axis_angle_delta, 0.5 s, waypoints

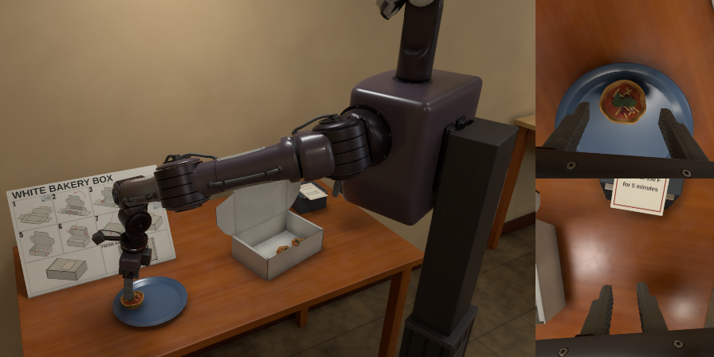R 380 -296 151, 22 -3 -97, -10 -99 0, 25. L 564 405 71, 10 10 -99, 70 -72 0, 74. Base. Camera -337 901 876, 59 -68 -44, -75 -66 2

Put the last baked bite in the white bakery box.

right position: 0.0 0.0 0.0
left position: 0.1 0.4 -3.3; rotation: 0.00 0.00 1.00 4.8
base: 0.0 0.0 0.0
